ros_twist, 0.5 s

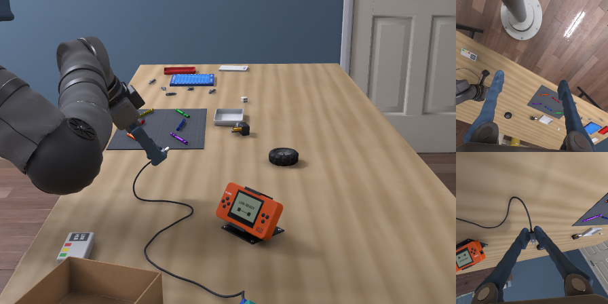R 548 -225 86, 57 -3 -82, 30 94 18, 10. L 394 51 358, 0 0 -100, 39 92 0, 124. Camera -152 -1161 506, 65 68 -34, 72 -70 -1

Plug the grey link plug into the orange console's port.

right_twist: {linear: {x: 0.018, y: -0.114, z: -0.021}, angular: {x: 0.75, y: -0.39, z: -0.83}}
right_gripper: {position: 0.000}
left_twist: {linear: {x: 0.000, y: 0.000, z: 0.000}, angular: {x: 0.00, y: 0.00, z: 0.00}}
left_gripper: {position: 0.124}
